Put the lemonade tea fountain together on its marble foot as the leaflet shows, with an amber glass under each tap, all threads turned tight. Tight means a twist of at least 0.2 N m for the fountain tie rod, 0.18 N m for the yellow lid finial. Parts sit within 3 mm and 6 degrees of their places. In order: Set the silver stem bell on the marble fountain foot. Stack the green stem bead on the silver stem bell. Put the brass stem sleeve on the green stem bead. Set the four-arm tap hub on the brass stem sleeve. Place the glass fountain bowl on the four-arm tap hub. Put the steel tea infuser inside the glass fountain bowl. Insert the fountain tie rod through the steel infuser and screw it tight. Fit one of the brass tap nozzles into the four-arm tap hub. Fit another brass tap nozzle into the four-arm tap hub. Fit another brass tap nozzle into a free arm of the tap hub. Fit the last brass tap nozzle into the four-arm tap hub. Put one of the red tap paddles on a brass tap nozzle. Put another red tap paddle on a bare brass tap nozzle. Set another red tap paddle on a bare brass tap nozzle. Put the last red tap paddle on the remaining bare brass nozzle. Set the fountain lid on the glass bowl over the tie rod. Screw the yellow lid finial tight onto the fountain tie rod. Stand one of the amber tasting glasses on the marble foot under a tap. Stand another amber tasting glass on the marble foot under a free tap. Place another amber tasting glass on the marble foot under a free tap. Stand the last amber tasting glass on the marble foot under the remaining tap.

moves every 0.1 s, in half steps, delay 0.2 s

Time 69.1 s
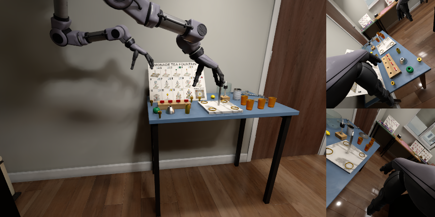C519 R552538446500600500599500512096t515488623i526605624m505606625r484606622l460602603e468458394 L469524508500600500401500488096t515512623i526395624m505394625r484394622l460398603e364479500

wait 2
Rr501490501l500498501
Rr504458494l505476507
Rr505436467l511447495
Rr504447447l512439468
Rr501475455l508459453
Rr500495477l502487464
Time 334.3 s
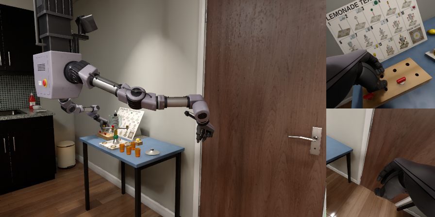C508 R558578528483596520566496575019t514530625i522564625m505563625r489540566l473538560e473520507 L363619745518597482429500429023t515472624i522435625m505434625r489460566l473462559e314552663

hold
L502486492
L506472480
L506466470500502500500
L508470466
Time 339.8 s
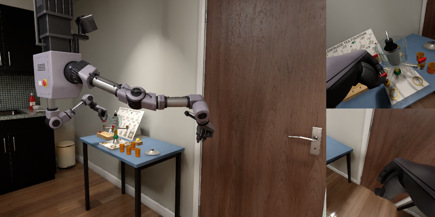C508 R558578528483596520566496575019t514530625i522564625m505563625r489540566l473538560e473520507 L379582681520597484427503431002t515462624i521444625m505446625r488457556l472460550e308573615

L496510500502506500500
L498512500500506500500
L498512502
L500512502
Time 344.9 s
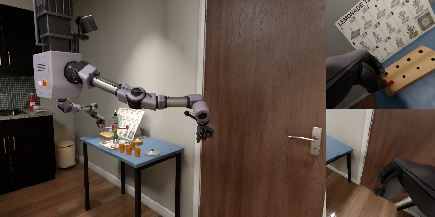C508 R558579528483596520566496575019t514530625i522564625m505563625r489540566l473538560e473520507 L349617752504600496428500430022t515472624i522435625m505434626r489460566l473462560e308552662

L500520498
L500508500
hold
hold
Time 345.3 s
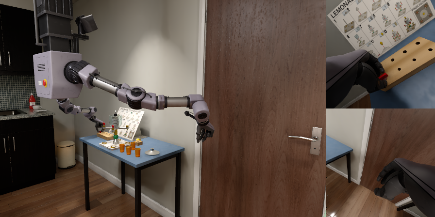C508 R558578528483596520566496575019t514530625i522564625m505563625r489540566l473538560e473520507 L348624751504600496428500430022t515472624i522435625m505434626r489460566l473462560e310552662

hold
hold
Lt500497500i500504500m500504500
Lt500495500i500505500m500506500
Li500505500
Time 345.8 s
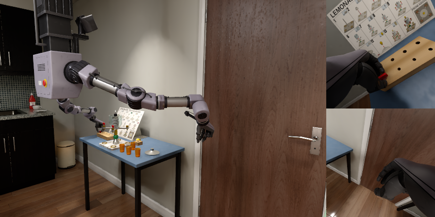C508 R558578528483596520566496575019t514530625i522564625m505563625r489540566l473538560e473520507 L348624752504600496428500430022t515472624i522435625m505434626r489460566l473462560e311552663

Lt500496501i499505500m500506500
Lt500497500i499505500m500506500
Lt500496500i499506500m500506500
Lt500494500i499506500m500506500
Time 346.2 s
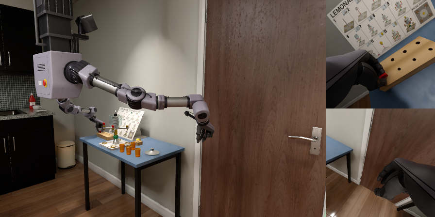C508 R558578528483596520566496575019t514530625i522564625m505563625r489540566l473538560e473520507 L348624752504600496428500430011t515467625i522441626m505441626r489460566l473462560e311552663

Li499506500m500505500
Lt500497499i500503499m500503499
Lt501490496i500505497m500505496r500500498l500500498
Lt502483493i499508496m500508495r500500497
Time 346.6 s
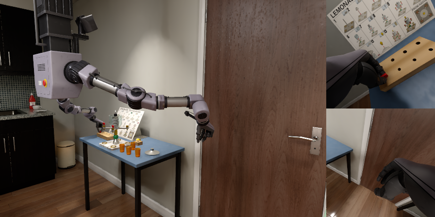C508 R558578528483596520566496575019t514530625i522564625m505563625r489540566l473538560e473520507 L348624752504600496428500430004t515465625i521445627m505446627r489460566l473462560e311552663

Lt502482493l500500497
L500488500i499510497m500509496r500500497
L500468498i499511496r500500497l500500498
L498442500l500500498
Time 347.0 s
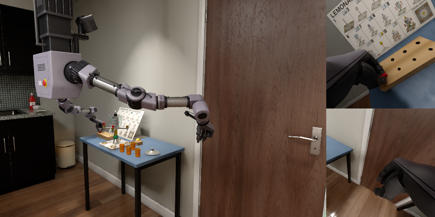C508 R558578528483596520566496575019t514530625i522564625m505563625r489540566l473538560e473520507 L348624752504600496428500430002t515463624i521445626m505447625r489460563l473462557e311552663

L498420500r500500497l500500498
L498402504
L498392504500498500500i499510496r500499497l500499498
L496386506
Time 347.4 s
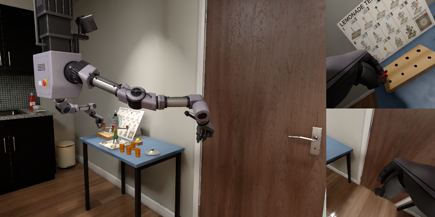C508 R558578528483596520566496575019t514530625i522564625m505563625r489540566l473538560e473520507 L348610751504600497428500430002t515463624i521446626m505447626r489460560l473462555e305553661

L496382508
L496384510m500508496r500499498l500499498
L496384508500500498500
L496384508
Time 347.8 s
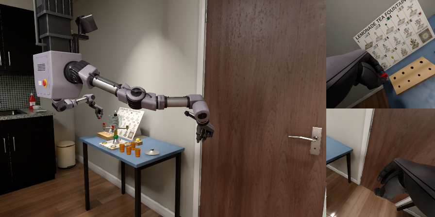C508 R558578528483596520566496575019t514530625i522564625m505563625r489540566l473538560e473520507 L347586753504600497429500430002t515463624i521446626m505447626r488459557l473461553e296548664

L494388508r500499499l500499499
L496404508500498500500
L498428504
L498456502
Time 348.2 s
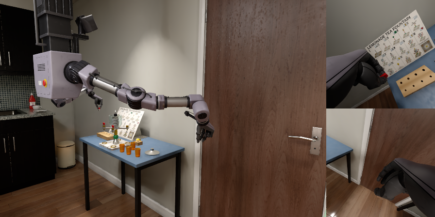C508 R558578528483596520566496575019t514530625i522564625m505563625r489540566l473538560e473520507 L346562755504600497429501430002t515463624i521446626m505447626r488458556l472460551e292540670

hold
hold
L500500500
hold
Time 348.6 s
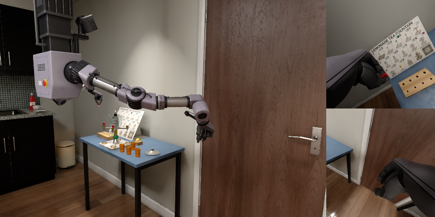C508 R558579528483596520566496575019t514530625i522564625m505563625r489540566l473538560e473520507 L346555755504600497430501429002t515463624i521446626m505447626r488457555l472460551e292536673

B500498500
B500491500
B499481500
B499471499
B498462499
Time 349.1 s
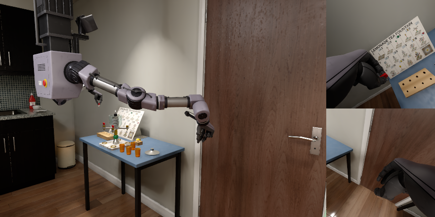C508 R559579527483596520566496575019t514530625i522564625m505563625r489540566l473538560e476520504 L347554754504600497430501429002t515463624i521446626m505447626r488457555l472460551e294536670

B498454499
B498446500
B498440499
B497435499
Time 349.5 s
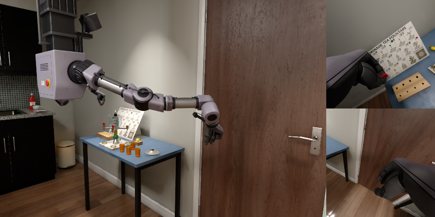C508 R569579517483596520566496575019t514530625i522564625m505563625r489540566l473538560e485520495 L358554744504600497429501429002t515463624i521446626m505447626r488457555l472460551e304536661

B497431499
B497430499
B497429499
B497428499
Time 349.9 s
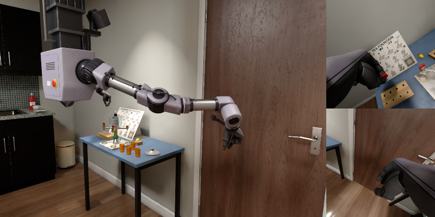C508 R589578497483596520566496575019t514530625i522564625m505563625r489540566l473538560e504520476 L378555725504600497429501429002t515463624i521446626m505447626r488457555l472460551e323536643

B498431499
B498434499
B498439499
B498446499
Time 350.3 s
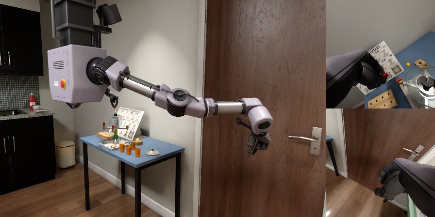C508 R610578475483596520566496575019t514530625i522564625m505563625r489540566l473538560e525520455 L399555704504600497429501430002t515463624i521446626m505447626r488457555l472460551e344536622

B498453499
B498462500
B498470500
B499479500
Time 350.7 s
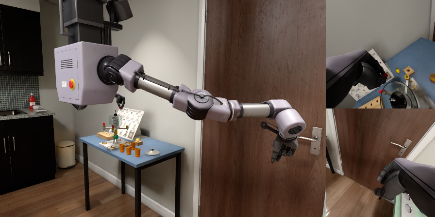C508 R627578458483596520566496575019t514530625i522564625m505563625r489540566l473538560e541520438 L417555687504600497429501430002t515463624i521446626m505447626r488457555l472460551e362536606

B500489500
hold
hold
hold
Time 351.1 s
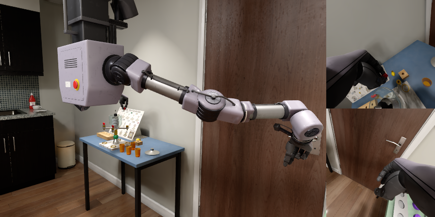C508 R633578451483596520566496575019t514530625i522564625m505563625r489540566l473538560e548520431 L423555680504600497429501430002t515463624i521446626m505447626r488457555l472460551e368536599

hold
L504502500
L518516502500502500500
L532536502500504500500
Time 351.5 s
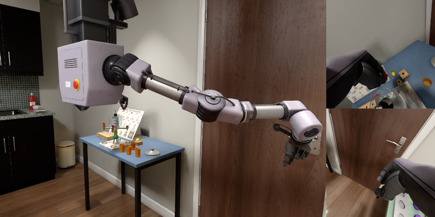C508 R633578452483596520566496575019t514530625i522564625m505563625r489540566l473538560e548520431 L423555681504600497429501430002t515463624i521446626m505447626r488457555l472460551e368536599

L532558502500506500500
L520574502
L508588502
L502590500
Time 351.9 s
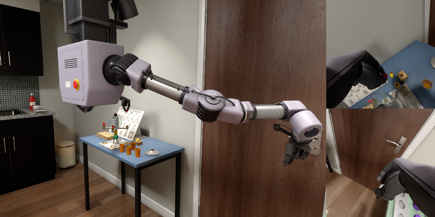C508 R633578452483596520566496575019t514530625i522564625m505563625r489540566l473538560e548520431 L429563681504600497427501432002t515463624i521446626m505447626r488457555l472460551e376541597

L500574500
L500550500
L500524500
L500508500
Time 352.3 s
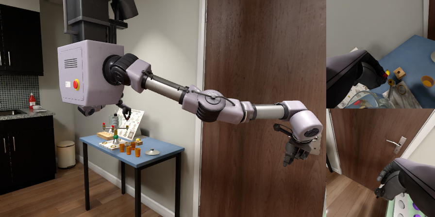C508 R633578452483596520566496575019t514530625i522564625m505563625r489540566l473538560e548520431 L429580681504600497427501432002t515463624i521446626m505447626r488457555l472460551e378546594

hold
hold
L500500500
hold
Lt501484494
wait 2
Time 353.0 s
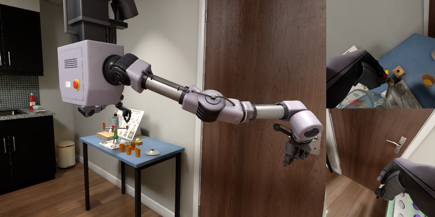C508 R633578452483596520566496575019t514530625i522564625m505563625r489540566l473538560e548520431 L429582681504600497427501432002t515463624i521446626m505447626r488457555l472460551e378546593

L500502500500502500500
L500506500500504500500
L500510502500506500500
L500512502
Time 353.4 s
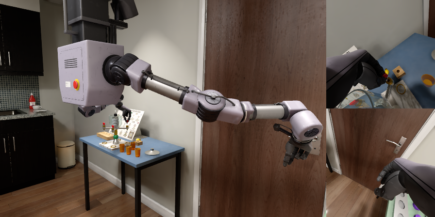C508 R633578452483596520566496575019t514530625i522564625m505563625r489540566l473538560e548520431 L429582681504600497426501432002t515463624i521446626m505447626r488457555l472460551e378546593

L500512502
L500514500
L500512500
L500512500500502500500
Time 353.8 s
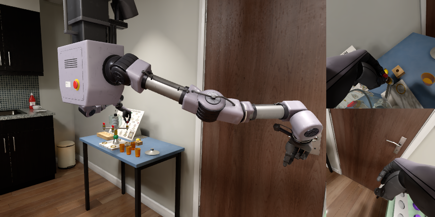C508 R633578452483596520566496575019t514530625i522564625m505563625r489540566l473538560e548520431 L429585682504600497425501434002t515463624i521446626m505447626r488457555l472460551e379546594

L500512500
L500512500
L500510500
hold
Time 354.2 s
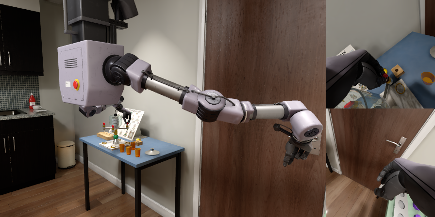C508 R633578452483596520566496575019t514530625i522564625m505563625r489540566l473538560e548520431 L429588682504600497424501435002t515463624i521446626m505447626r488457555l472460551e380547593

hold
hold
Lt501489497i500507498m500505498
Lt500497499i500502499m500501499
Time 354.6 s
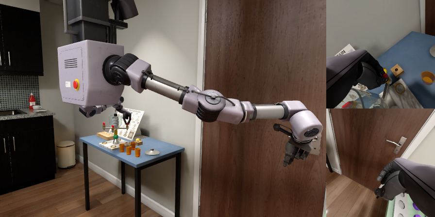C508 R633578452483596520566496575019t514530625i522564625m505563625r489540566l473538560e548520431 L429588682504600497424501435002t515463624i521446626m505447626r488457555l472460551e380547593

Lt500501500i500499500m500499500
hold
Lt500501500i500499500m500499500
Li500499500m500499500
